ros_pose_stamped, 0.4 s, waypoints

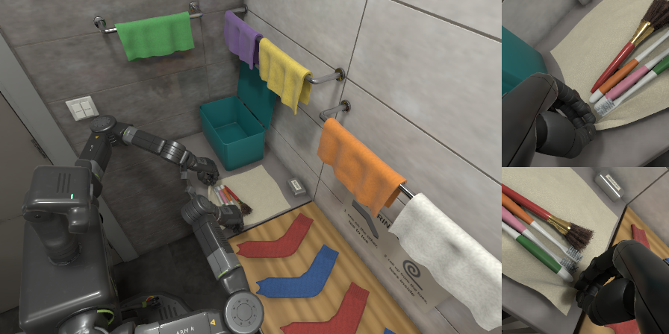R 484 47 870, 0 0 -100, 99 11 0, 0, tips 15 45 121, 21 56 125, 4 53 123, -13 52 122, -28 54 109. L 488 265 870, 0 0 -100, -99 10 0, 0, tips 16 -44 122, 21 -57 125, 4 -55 124, -13 -53 121, -28 -55 109. Base. Camera 310 -476 1755, 30 61 -73, 90 -44 0
right_pose: {position: {x: 0.4839, y: 0.0466, z: 0.8700}, orientation: {x: 0.667, y: 0.745, z: 0.000, w: 0.001}}
right_gripper: {position: 0.0000}
right_thumb: {thumb_x: 0.0149, thumb_y: 0.0450, thumb_z: 0.1212}
right_index: {index_x: 0.0211, index_y: 0.0557, index_z: 0.1245}
right_middle: {middle_x: 0.0038, middle_y: 0.0533, middle_z: 0.1233}
right_ring: {ring_x: -0.0127, ring_y: 0.0522, ring_z: 0.1218}
right_little: {little_x: -0.0278, little_y: 0.0540, little_z: 0.1091}
left_pose: {position: {x: 0.4878, y: 0.2649, z: 0.8695}, orientation: {x: 0.671, y: -0.742, z: -0.001, w: 0.001}}
left_gripper: {position: 0.0000}
left_thumb: {thumb_x: 0.0156, thumb_y: -0.0445, thumb_z: 0.1216}
left_index: {index_x: 0.0205, index_y: -0.0573, index_z: 0.1248}
left_middle: {middle_x: 0.0038, middle_y: -0.0553, middle_z: 0.1238}
left_ring: {ring_x: -0.0125, ring_y: -0.0533, ring_z: 0.1214}
left_little: {little_x: -0.0276, little_y: -0.0550, little_z: 0.1093}
base: {forward: 0.0000, left: 0.0000, turn_left: 0.000}

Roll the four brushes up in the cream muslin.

right_pose: {position: {x: 0.4836, y: 0.0472, z: 0.8768}, orientation: {x: 0.667, y: 0.745, z: -0.001, w: 0.002}}
right_thumb: {thumb_x: 0.0169, thumb_y: 0.0554, thumb_z: 0.1171}
right_index: {index_x: 0.0201, index_y: 0.0460, index_z: 0.1217}
right_middle: {middle_x: 0.0038, middle_y: 0.0519, middle_z: 0.1233}
right_ring: {ring_x: -0.0127, ring_y: 0.0517, ring_z: 0.1218}
right_little: {little_x: -0.0278, little_y: 0.0530, little_z: 0.1091}
left_pose: {position: {x: 0.4883, y: 0.2652, z: 0.8763}, orientation: {x: 0.671, y: -0.742, z: -0.001, w: 0.001}}
left_thumb: {thumb_x: 0.0166, thumb_y: -0.0554, thumb_z: 0.1166}
left_index: {index_x: 0.0203, index_y: -0.0465, index_z: 0.1210}
left_middle: {middle_x: 0.0043, middle_y: -0.0531, middle_z: 0.1226}
left_ring: {ring_x: -0.0126, ring_y: -0.0523, ring_z: 0.1214}
left_little: {little_x: -0.0275, little_y: -0.0549, little_z: 0.1093}
